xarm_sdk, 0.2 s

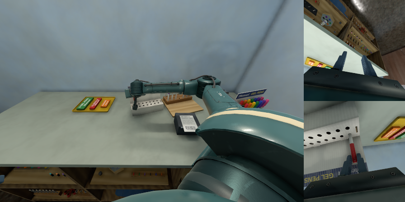R 604 -331 139, 73 -30 -62, 38 92 1, 17. L 467 244 139, 42 -7 -90, 17 99 0, 46. Base. Head -40 36. Camera 96 -56 494, 62 -52 -58, -64 -77 0
right.set_servo_cartesian([604.5, -330.7, 139.4, 179.4, 51.6, 156.9])
right.set_gripper_position(129)
left.set_servo_cartesian([466.7, 243.9, 138.6, 179.9, 25.2, 170.1])
left.set_gripper_position(352)
base.move(0.0, 0.0, 0.0)
head.move(-40.0, 35.6)

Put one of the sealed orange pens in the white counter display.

right.set_servo_cartesian([604.4, -330.5, 139.4, 179.4, 51.6, 156.9])
base.move(0.0, 0.1, 0.0)
